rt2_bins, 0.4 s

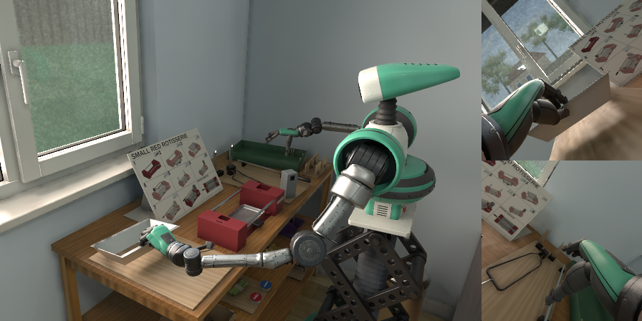R 538 -340 193, 41 7 -91, 90 16 41, 96, tips 15 -12 123, 21 106 124, 4 106 125, -13 107 122, -28 104 102. L 620 485 84, 78 -12 -62, -60 18 -78, 0, tips 17 -38 125, 26 -54 126, 5 -53 125, -12 -52 122, -27 -51 110. Base. Camera -101 1263 789, 43 -83 -37, -88 -48 5

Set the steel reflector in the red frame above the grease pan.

0 128 128 128 128 128 128 0 128 128 128 128 128 128 128 128 128 128 128 128 128 128 128 127 127 153 128 128 128 255 127 129 129 128 128 128 128 128 128 128 128 128 128 128 128 128 128 128
